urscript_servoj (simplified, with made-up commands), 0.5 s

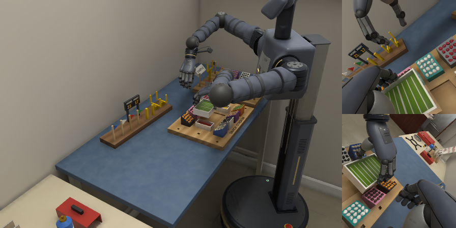R joints 106 64 -112 118 107 -45 -24, 451 -180 190, 0 0 -100, 35 94 0, 50, tips 15 14 124, 21 80 125, 4 79 125, -12 80 122, -28 83 110. L joints 88 20 -104 128 41 -73 85, 382 -47 128, 0 0 -100, -83 56 0, 85, tips 15 2 125, 21 -98 126, 4 -98 125, -12 -98 122, -27 -92 108. Torso joints 749. Base. Camera 622 1395 976, -3 -85 -53, -100 6 -3
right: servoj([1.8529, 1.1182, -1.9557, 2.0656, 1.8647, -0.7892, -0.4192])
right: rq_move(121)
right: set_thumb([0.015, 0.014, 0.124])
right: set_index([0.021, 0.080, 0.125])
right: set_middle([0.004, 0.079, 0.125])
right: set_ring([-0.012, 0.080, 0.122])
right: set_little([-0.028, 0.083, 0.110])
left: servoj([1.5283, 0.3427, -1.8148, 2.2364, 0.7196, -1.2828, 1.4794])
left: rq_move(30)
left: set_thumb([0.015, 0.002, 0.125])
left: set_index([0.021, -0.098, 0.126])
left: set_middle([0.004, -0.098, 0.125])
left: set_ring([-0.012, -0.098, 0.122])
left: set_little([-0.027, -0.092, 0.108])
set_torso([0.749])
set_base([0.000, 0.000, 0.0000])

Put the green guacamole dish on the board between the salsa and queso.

right: servoj([1.8516, 1.1183, -1.9570, 2.0673, 1.8616, -0.7864, -0.4177])
right: rq_move(120)
right: set_thumb([0.016, 0.015, 0.124])
right: set_index([0.021, 0.079, 0.125])
right: set_middle([0.004, 0.080, 0.125])
right: set_ring([-0.013, 0.080, 0.122])
right: set_little([-0.028, 0.083, 0.109])
left: servoj([1.4048, 0.1994, -1.9123, 2.2242, 0.5515, -1.3471, 1.5957])
left: rq_move(69)
left: set_thumb([0.015, -0.022, 0.125])
left: set_index([0.021, -0.084, 0.128])
left: set_middle([0.004, -0.091, 0.125])
left: set_ring([-0.012, -0.094, 0.122])
left: set_little([-0.028, -0.095, 0.107])
set_base([0.000, 0.000, -0.0001])
